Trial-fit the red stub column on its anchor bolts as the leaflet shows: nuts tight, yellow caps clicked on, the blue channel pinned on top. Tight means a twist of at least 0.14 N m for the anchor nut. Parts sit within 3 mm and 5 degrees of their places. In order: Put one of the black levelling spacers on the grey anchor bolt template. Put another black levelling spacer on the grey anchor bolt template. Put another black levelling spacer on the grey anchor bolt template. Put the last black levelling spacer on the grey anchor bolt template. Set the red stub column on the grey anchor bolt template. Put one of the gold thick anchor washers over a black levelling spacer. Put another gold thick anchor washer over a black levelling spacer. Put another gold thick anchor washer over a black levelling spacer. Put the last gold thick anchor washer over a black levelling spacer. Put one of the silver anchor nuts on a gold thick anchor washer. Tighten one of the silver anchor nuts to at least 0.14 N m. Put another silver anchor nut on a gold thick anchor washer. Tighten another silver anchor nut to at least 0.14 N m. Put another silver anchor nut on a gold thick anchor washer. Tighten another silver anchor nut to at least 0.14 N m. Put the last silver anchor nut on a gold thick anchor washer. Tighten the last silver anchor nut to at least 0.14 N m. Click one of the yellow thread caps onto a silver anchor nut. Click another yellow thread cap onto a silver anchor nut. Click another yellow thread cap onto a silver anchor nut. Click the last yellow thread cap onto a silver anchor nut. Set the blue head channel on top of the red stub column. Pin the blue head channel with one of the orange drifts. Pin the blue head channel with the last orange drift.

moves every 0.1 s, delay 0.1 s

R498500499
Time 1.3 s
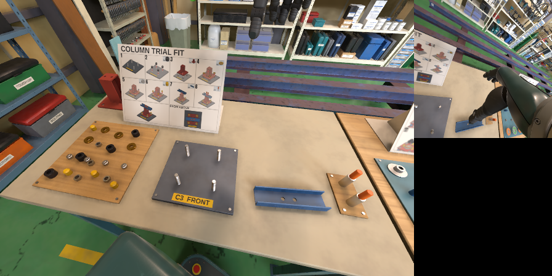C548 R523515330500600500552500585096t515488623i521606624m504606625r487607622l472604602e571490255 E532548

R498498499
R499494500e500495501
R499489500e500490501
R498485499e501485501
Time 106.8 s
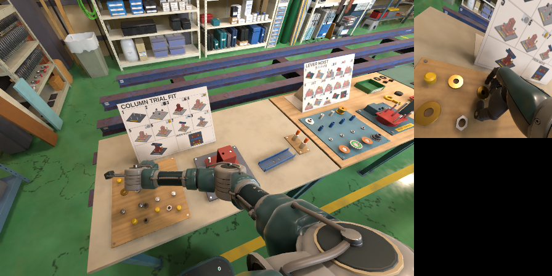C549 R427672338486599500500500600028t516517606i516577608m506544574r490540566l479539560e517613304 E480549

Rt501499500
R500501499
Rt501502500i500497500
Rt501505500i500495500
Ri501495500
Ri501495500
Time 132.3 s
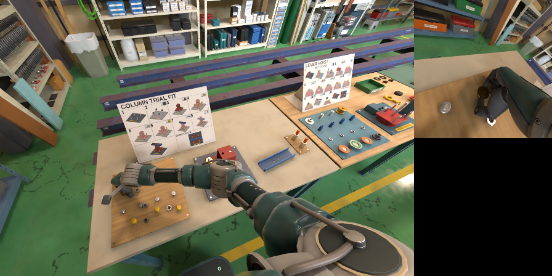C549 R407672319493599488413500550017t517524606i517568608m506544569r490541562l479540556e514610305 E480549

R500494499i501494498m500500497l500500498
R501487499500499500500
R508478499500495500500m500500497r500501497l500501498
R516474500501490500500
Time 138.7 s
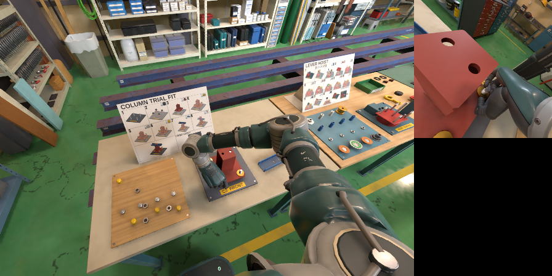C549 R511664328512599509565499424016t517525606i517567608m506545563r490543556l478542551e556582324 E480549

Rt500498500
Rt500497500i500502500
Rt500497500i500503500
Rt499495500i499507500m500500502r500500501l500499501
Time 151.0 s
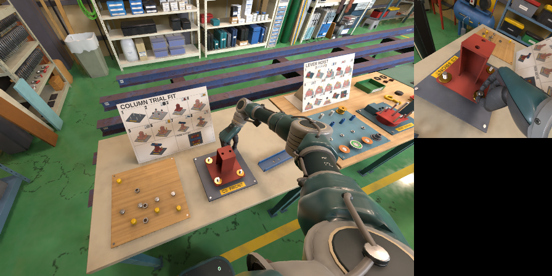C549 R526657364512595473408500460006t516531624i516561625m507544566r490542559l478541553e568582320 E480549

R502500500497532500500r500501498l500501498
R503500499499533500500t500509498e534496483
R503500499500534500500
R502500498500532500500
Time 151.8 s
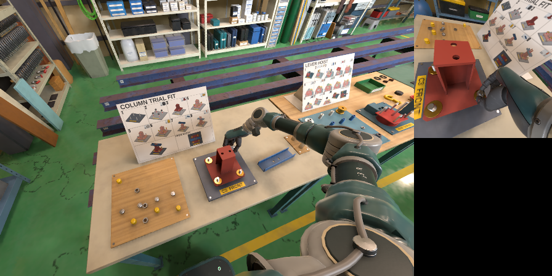C549 R526657364490594467404500529006t515532624i515561625m507545563r490543557l478542551e588580308 E480549

Rt501502499i501496499
Rt500501500i500499500
Rt499500500i500501500
Rt500499500i500501500
Rt500498500i500502500
Rt500498500i500502500
Rt500494500i500506500m500500502r500499501l500499501
Rt500494500m500501504r500498504l500500503
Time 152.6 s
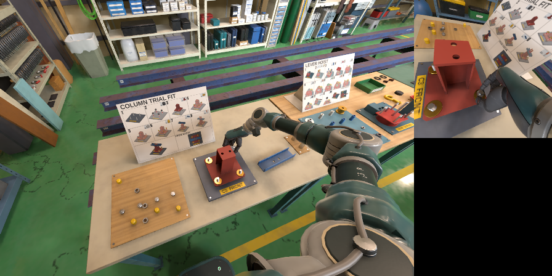C549 R526657364490594467404500529011t515529624i516565625m507545563r490543557l478542551e588580308 E480549

Rm500498507r500499504l500499504
Rm499498508r500499503
R501500497r500499505l501498504
R506500487i499501500r500499505
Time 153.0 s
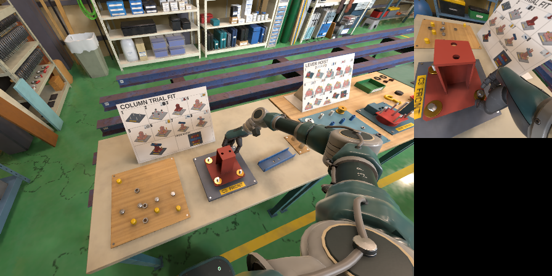C549 R526657364490594467404500529018t515524624i516570625m506543572r490541561l478541555e588580308 E480549

R510501478m500500502l501499503
R509500486r500500502
R504499500l500500501
R500500510l500500501
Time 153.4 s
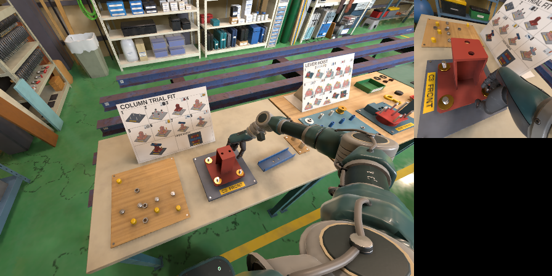C549 R530657359490594467404500529019t515523624i515571625m506543574r490540566l479539559e593579304 E480549

R499500513i500499500
R504499514
R510499512i499496499
R511499508
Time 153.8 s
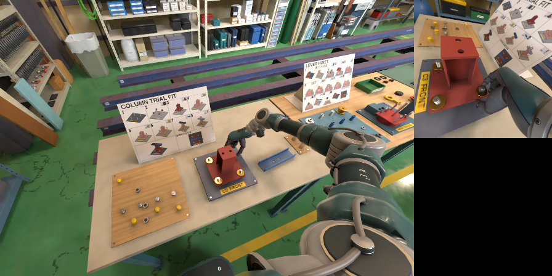C549 R531657364490594467404500529021t515523624i515576626m506543574r490540566l478539560e590580307 E480549

R505499506i500491499
R484499508i501491499
R465499510i501493499e476504517
R470500504i500499500
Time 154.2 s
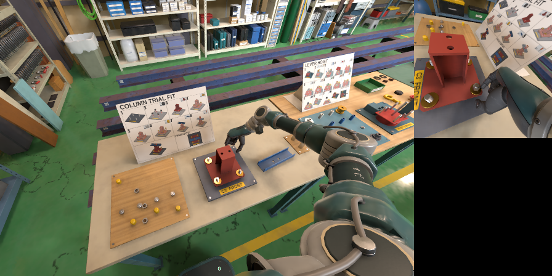C549 R527657368490594467404500529018t515523624i515568625m506543574r490540566l478539560e586581309 E480549

R487499495i500502500
R499499487
R500499484i500502500
R495500484t506501500
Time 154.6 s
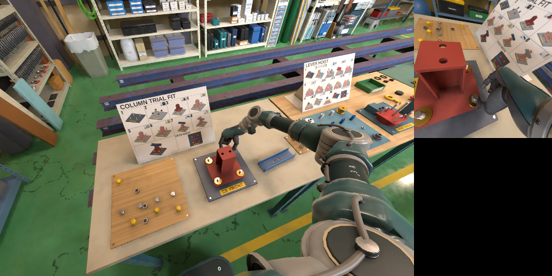C549 R523657366490594468404500529019t509523624i515569625m506543574r490540566l478539560e584581310 E480549

R489500485t508502500
R489500488t509505500
R494499491t506508500
R515500489t502507499
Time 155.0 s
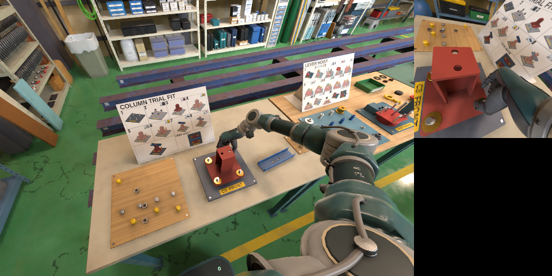C549 R520657362490594467404500529020t518521625i515570625m506543574r490540566l478539560e587580309 E480549

R534500487t499502500
R530499493t497499500
R511499502
R499500509
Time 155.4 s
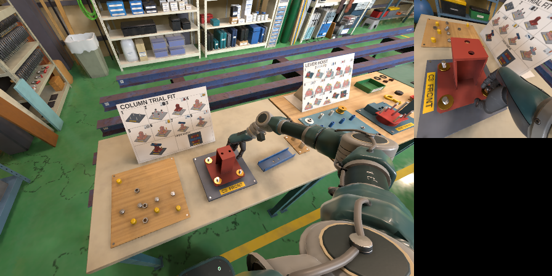C549 R530657359490594467404500529018t517524624i516571625m506543574r490540566l478539560e592579304 E480549

R499500513t499499500
R504499514
R510499512i498497500
R510499508
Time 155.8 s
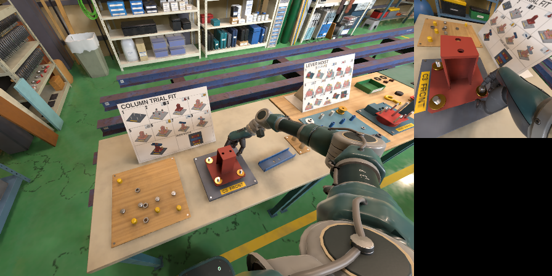C549 R531658364490594467404500529021t515523624i515576626m506543574r490540566l478539560e590580307 E480549

R504499506i500491499
R484499508i501490499e485502512
R466499510e477504516
R470499504i500499500e484504510
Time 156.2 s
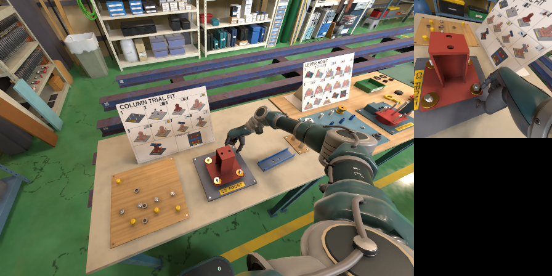C549 R527657368490594467404500529017t515523624i515568625m506543574r490540566l478539560e586581309 E480549

R487500495i500502500e498501500
R499499488i500503500
R500499484
R495500484t505501500
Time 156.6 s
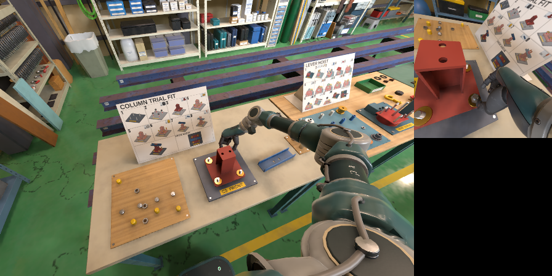C549 R523657366490594467404500529019t510522624i515570625m506543574r490540566l478539560e584581310 E480549

R489500485t507502500
R488500488t508506500
R494500491t506509499
R516500489t503508499
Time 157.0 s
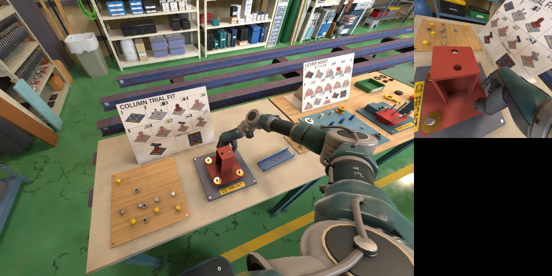C549 R520658362490594467404500529021t517521625i515570625m506543574r490540566l478539560e587581309 E480549

R534499486t499502500
R529499493t497498500
R511499503
R500500510t498498500
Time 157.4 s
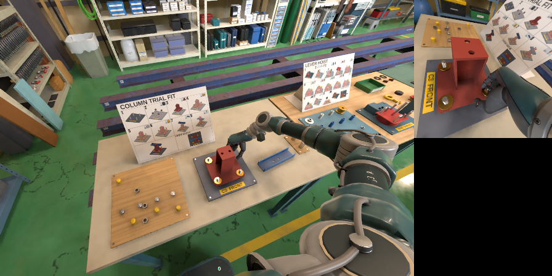C549 R530658359490594467404500529017t516524624i515571625m506543574r490540566l478539560e592579304 E480549

R499499513
R504499513
R508499511
R498499505i499493499
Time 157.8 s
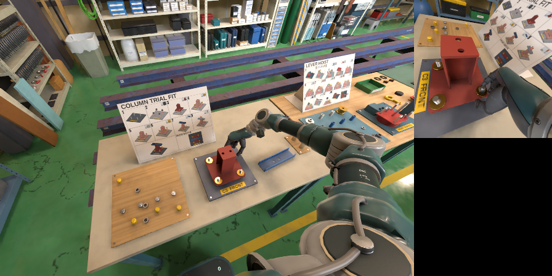C549 R531658364490594467404500529022t515523624i515576626m506543574r490540566l478539560e590580307 E480549

R485499498i500491499e494499505
R485499496i500492499
R492499497i500497500
Ri500501500
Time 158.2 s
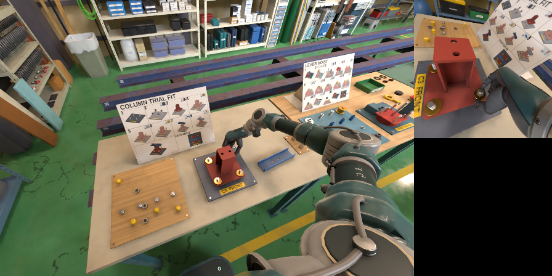C549 R527658364490594467404500529018t515523624i515568625m506543574r490540566l478539560e588580308 E480549

hold
R501499497
R505499487
R510499478
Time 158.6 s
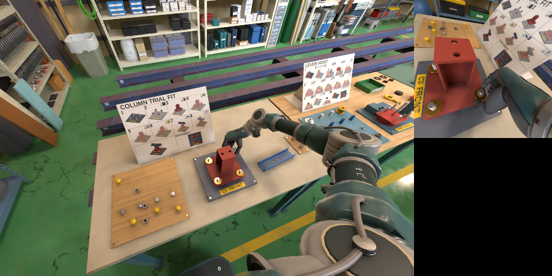C549 R527658363490594467404500529018t515523624i515570625m506543574r490540566l478539560e588580308 E480549

R509499486
R505499501
R500500510
R500499514
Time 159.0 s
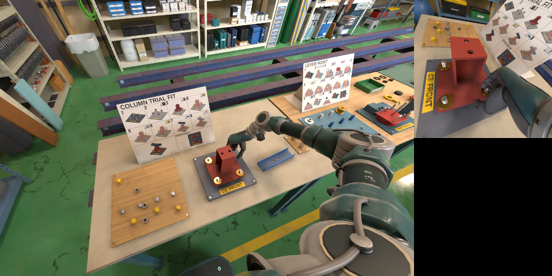C549 R530658360490594467404500529019t515523624i516570625m506543574r490540566l478539560e592579305 E480549

R505499514i499500500
R510499512501501500500i499497500
R510499508i499494500
R504499505i500492499
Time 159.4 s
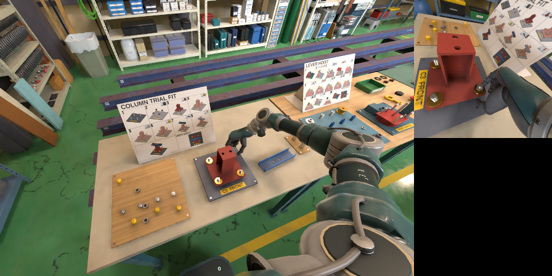C549 R532658365490594467404500529022t515523624i515576626m506543574r490540566l478539560e589581307 E480549

R484499508i501491499
R466499511i501493499
R470499504i500499500e484502512
R487499494i500502500
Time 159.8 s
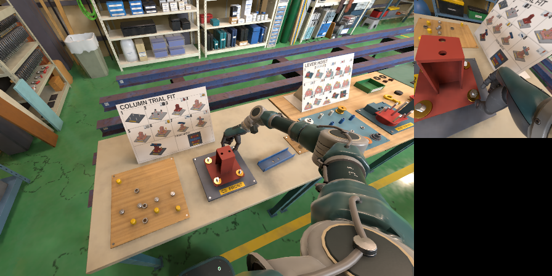C549 R523658369490594467404500529017t515523624i515568625m506543574r490540566l478539560e583582310 E480549

R499499487
R500499484
R495500484t506501501
R489500486t508502501
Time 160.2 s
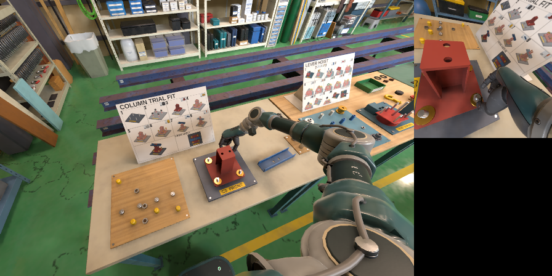C549 R523657365490594468404500529021t509520624i515570625m506543574r490540566l478539560e585581309 E480549

R488500489t508506500
R494499491t506509499
R516499489t502508499
R534500486t499502500
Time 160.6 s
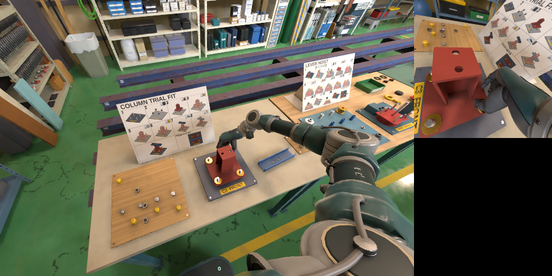C549 R521658361490594468404500529017t518524624i515570625m506543574r490540566l478539560e588580308 E480549

R529500493t497499500
R511499502t497498500
R499499510
R499499513t499499500
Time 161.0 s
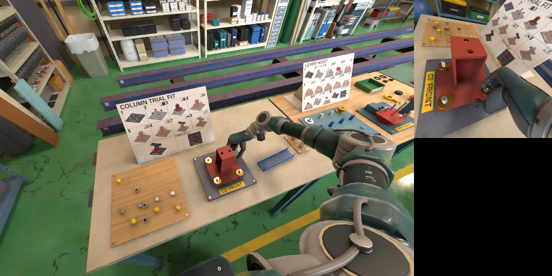C549 R530658360490594467404500529017t516524624i516570625m506543574r490540566l478539560e592579305 E480549

R504499513
R510499512i498498500
R510499508i499494499
R504499506i500492499
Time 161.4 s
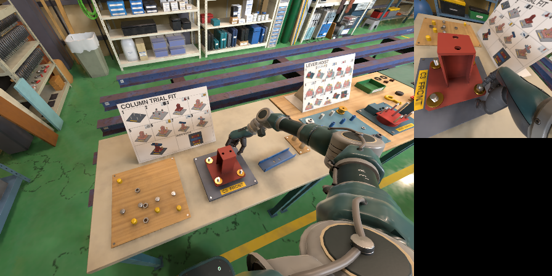C549 R532658365489594467404499529021t515524624i514577626m506543574r490540566l478539560e590581307 E480549

R484499509i501491499
R466499511i500493499e476504517
R470499504i500499500
R487499494i500502500
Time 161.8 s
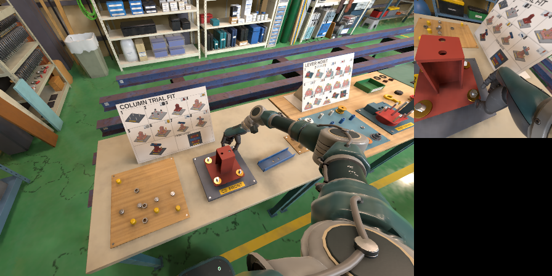C549 R523658369490594467404500529017t515523624i515568625m506543574r490540566l478539560e583582311 E480549

R499499487
R500499484
R495500484t506500501
R489500485t508501501
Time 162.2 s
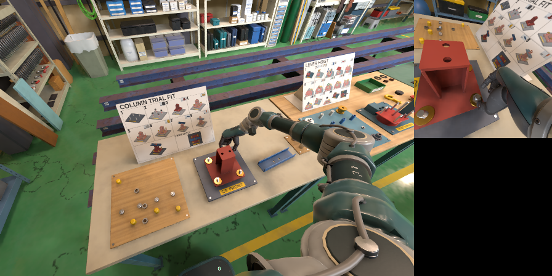C549 R523657365490594468404500529021t509521624i515570625m506543574r490540566l478539560e585581309 E480549

R488500488t509505500
R494500490t507508499
R515500489t503508499
R534499487t499502500
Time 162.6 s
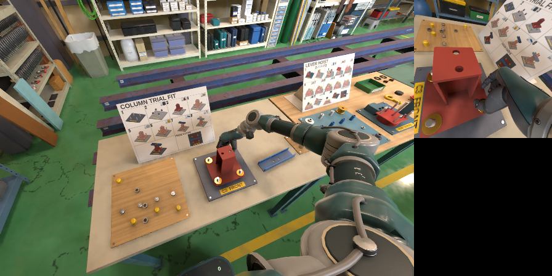C549 R521658361490594468404500529018t518523624i515570625m506543574r490540566l478539560e588580308 E480549

R529499493t497499500
R511499502t497498500
R500500509t498499500
R499499513
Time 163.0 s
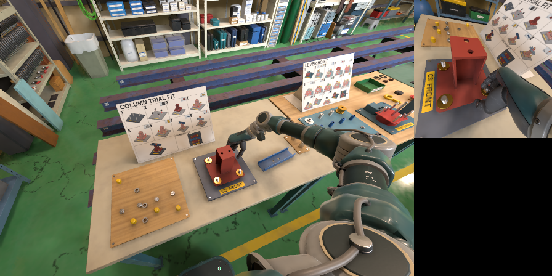C549 R530658360490594467404499529018t516524624i516570625m506543574r490540566l478539560e592579305 E480549

R504499514i499501501
R510499513i498499500
R510500509i499494500
R504499505i500492499
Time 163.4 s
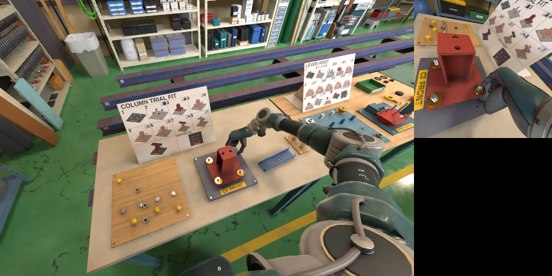C549 R532658365489594467404499529021t515523624i514576626m506543574r490540566l478539560e589581307 E480549

R484498508i501492499e485501511
R466499511i500494499e476503517
R470499504i500499500
R487500494i500501500
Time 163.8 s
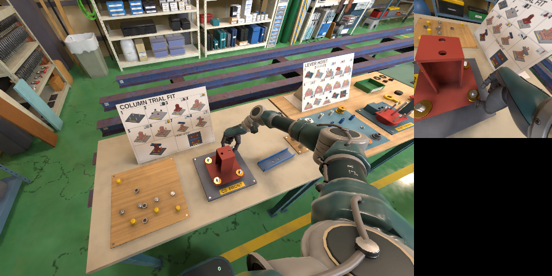C549 R523658369490594467404500529017t515523624i515568625m506543574r490540566l478539560e583581311 E480549

R498498487i500502500
R499499484
R495500484t506500500
R492500486t508502500
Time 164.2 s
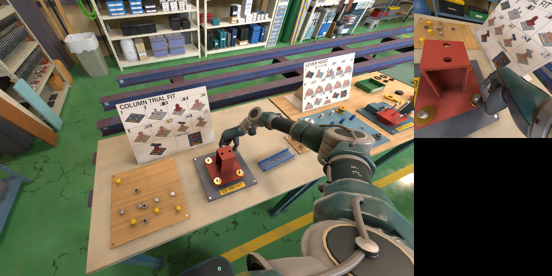C549 R523657365490594468404500529021t509520624i515570625m506543574r490540566l478539560e585580309 E480549

R502499493t508505500
R514499501t506508499
R514500503t503507499
Rt499501500
